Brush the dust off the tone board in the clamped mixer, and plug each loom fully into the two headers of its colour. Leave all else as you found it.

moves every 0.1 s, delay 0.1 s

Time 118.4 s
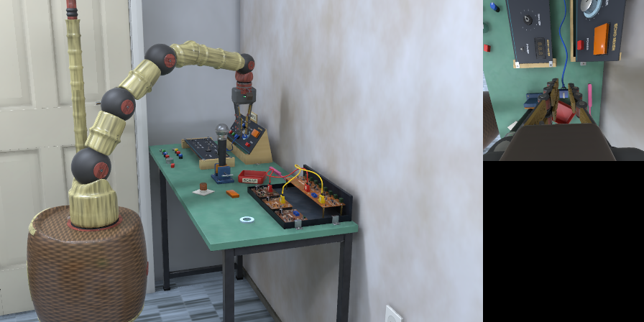C516 R499628836495599514595500532021e426550754

R500450497519500506500
R500449497519500506500
R500450497519500507500
R500450497519500507500
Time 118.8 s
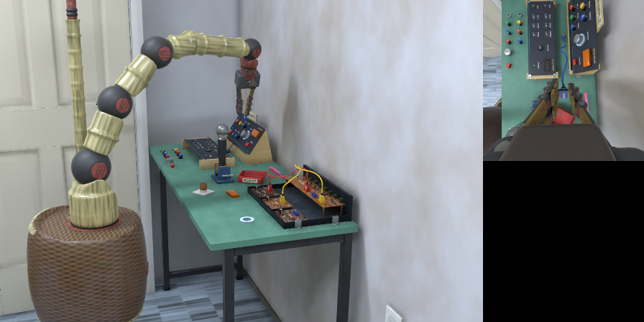C516 R499608835487591540595499532021e425544743

R500451497519500506500
R499451497519500506500
R496452496518500506500
R494452495517501506500
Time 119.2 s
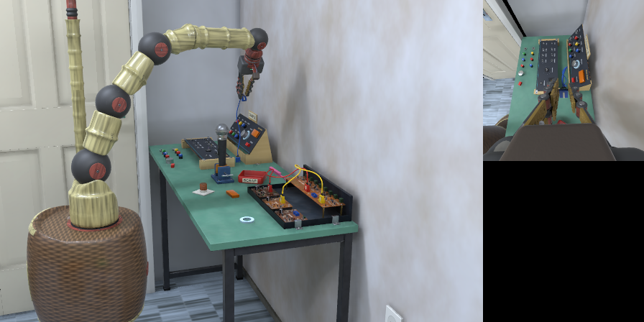C516 R499588835480576562595500532021e424540735

R490452493514500505500
R484453491510500503500
R475461487505500501500
R465470483502500501500
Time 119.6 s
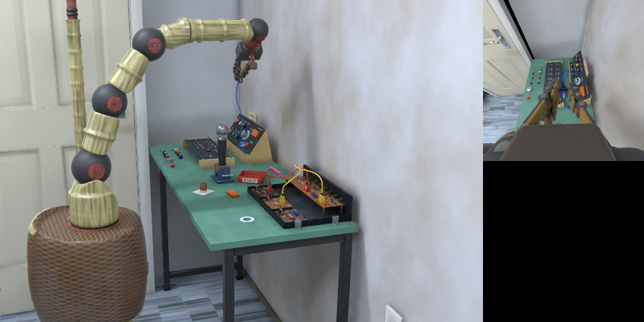C516 R493570831477564573595500531021e418535729

R456481478
R452488474
R450492472
R450492472500499500500
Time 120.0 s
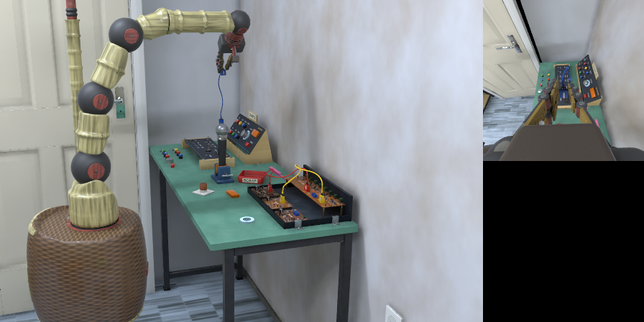C516 R471564820477563574595499530021e400527718

R450493472
R452493471
R459494465
R468496458
